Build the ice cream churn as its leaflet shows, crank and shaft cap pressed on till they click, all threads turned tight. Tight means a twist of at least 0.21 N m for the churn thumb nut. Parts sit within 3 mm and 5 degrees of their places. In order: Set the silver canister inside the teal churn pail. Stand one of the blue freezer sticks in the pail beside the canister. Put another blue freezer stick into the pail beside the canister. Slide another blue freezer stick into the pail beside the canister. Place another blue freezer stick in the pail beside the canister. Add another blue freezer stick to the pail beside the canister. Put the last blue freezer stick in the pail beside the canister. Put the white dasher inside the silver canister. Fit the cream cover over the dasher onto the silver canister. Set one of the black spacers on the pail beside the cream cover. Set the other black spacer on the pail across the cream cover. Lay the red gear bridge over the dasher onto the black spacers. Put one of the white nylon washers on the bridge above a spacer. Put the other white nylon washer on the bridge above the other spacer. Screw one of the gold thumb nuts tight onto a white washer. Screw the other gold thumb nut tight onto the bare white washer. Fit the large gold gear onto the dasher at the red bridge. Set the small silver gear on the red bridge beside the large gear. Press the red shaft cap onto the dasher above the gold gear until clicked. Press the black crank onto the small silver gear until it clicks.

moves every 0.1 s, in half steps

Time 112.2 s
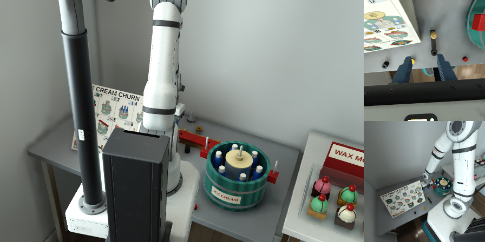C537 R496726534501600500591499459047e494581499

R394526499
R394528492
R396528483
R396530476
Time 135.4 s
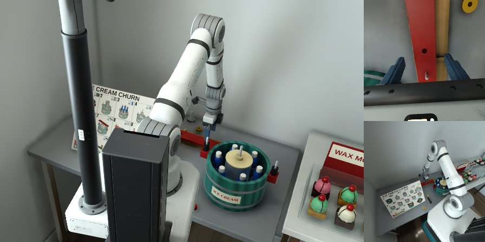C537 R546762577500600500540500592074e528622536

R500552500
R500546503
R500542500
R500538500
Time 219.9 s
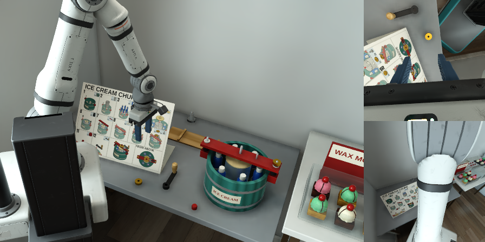C537 R477719518500600500447500415050e441579490

B522488476
B515488483
R501500502 B508489491
hold
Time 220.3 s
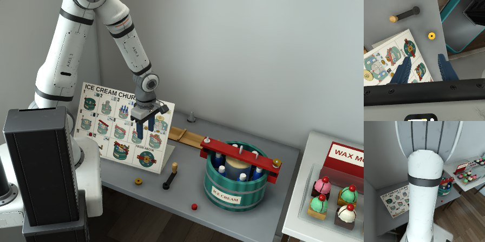C537 R479719521500600500442500419050e441579495

hold
hold
hold
hold
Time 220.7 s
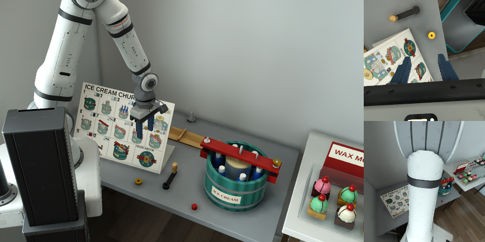C537 R478718521500600500442500419050e441579495

hold
hold
hold
R489522490500502500500 B500500500
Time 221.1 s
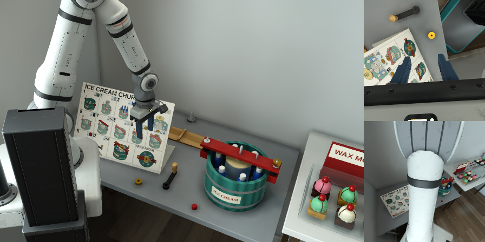C537 R478718521500600500442500419050e441579495

R481550484500504500500
R487578489
R496598493
R496610493
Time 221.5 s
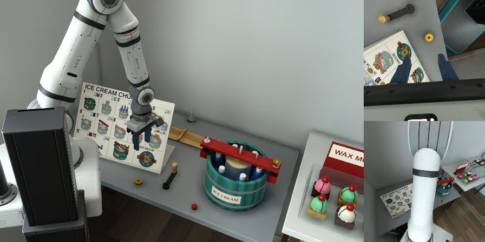C537 R476734519500600500441500420050e454586504

R489610493
R481606488
R477600486
R485582490
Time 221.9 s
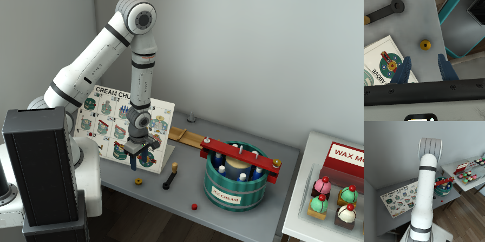C537 R473757516500600500441500420050e474606516

R495558496
R500530500
R500510500
hold
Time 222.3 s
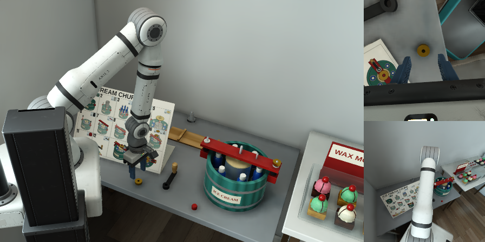C537 R472766516500600500441500420050e480614520

hold
R501518502
R501536502
R503542501
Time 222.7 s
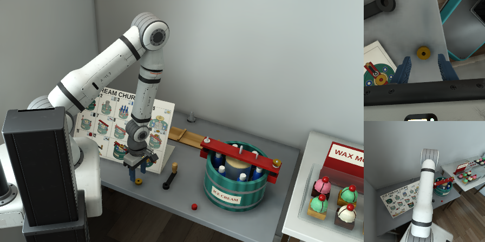C537 R472771516500600500441500420050e482619522

R503540501
R500536500
R500530500
R500518500
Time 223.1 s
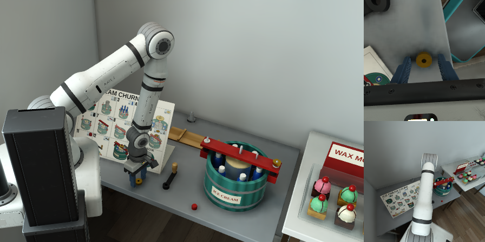C537 R472778516500600500441500420050e486627524

hold
hold
R500500500500500500473
hold
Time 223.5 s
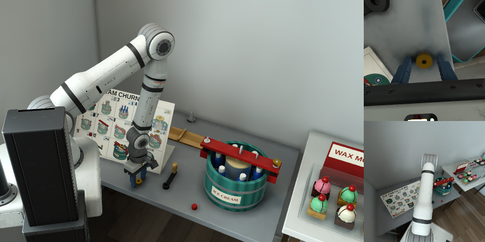C537 R472778516500600500441500420043e487628525

hold
hold
hold
hold
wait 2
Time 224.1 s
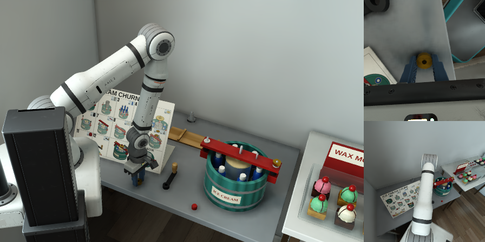C537 R472778516500600500441500420028e487628525

R500472500
R503442501
R514416503
R526406505500498500500
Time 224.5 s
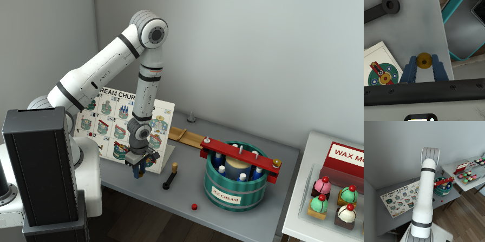C537 R474765516500600500441500419028e481616521

R547406509500486500500
R563416511500474500500
R576426515500470500500
R585434517500472500500
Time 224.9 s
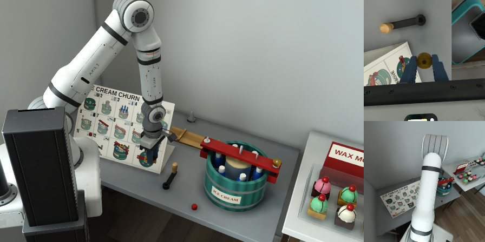C537 R488747519500600501456501410028e471599509

R587438518500472500500
R587438518500472500500
R587438518500472500500
R589438517499472498500
